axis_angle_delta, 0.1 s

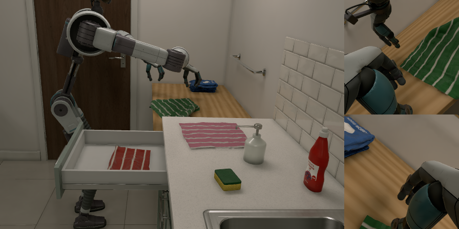R 768 175 930, 5 0 -100, 100 0 5, 42, tips 21 26 153, 30 89 154, 6 89 154. L 518 296 948, 10 -4 -99, -91 40 -11, 45, tips 21 -25 153, 30 -90 155, 6 -91 154. Base. Camera 31 -2035 1503, 25 91 -33, 97 -25 5

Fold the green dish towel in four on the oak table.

right position: -0.1 0.1 -0.2; rotation: 0.00 0.00 1.00 3.5; gripper: 4.1; thumb: 0.0 0.0 0.0; index: 0.0 0.0 0.0; middle: 0.0 0.0 0.0
left position: 0.0 0.0 0.0; gripper: 4.5; thumb: 0.0 0.0 0.0; index: 0.0 0.0 0.0; middle: 0.0 0.0 0.0
base: 0.0 0.0 0.0
